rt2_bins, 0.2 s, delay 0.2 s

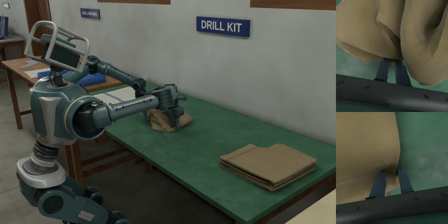R 564 -116 818, 13 4 -99, 25 -97 -1, 26. L 510 71 815, 12 -6 -99, -49 -87 0, 16. Base. Camera -439 -1436 1519, 55 76 -35, 80 -60 -4

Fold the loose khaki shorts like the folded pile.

0 128 128 128 128 128 128 207 128 128 128 129 128 128 223 128 128 128
